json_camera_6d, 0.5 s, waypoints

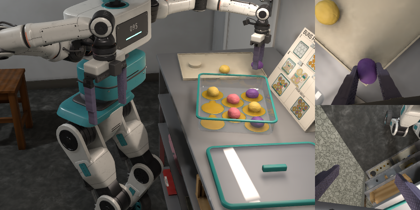R -144 13 1255, 0 87 49, 53 -42 74, 128. L 476 -190 2055, 0 87 49, 56 -41 72, 39. Base. Camera 901, 0 -87 -49
{"right": {"position": [-0.144, 0.013, 1.255], "rotation": [-0.850, -0.259, 0.458, 0.526, -0.420, 0.739], "gripper": 0.128}, "left": {"position": [0.476, -0.190, 2.055], "rotation": [-0.828, -0.276, 0.489, 0.561, -0.409, 0.720], "gripper": 0.039}, "base": [0.000, 0.000, 0.000]}

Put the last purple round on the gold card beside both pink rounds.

{"right": {"position": [-0.144, 0.013, 1.255], "rotation": [-0.850, -0.259, 0.458, 0.526, -0.420, 0.739], "gripper": 0.128}, "left": {"position": [0.423, -0.216, 1.957], "rotation": [-0.827, -0.277, 0.489, 0.562, -0.409, 0.719], "gripper": 0.038}, "base": [0.000, 0.000, 0.000]}
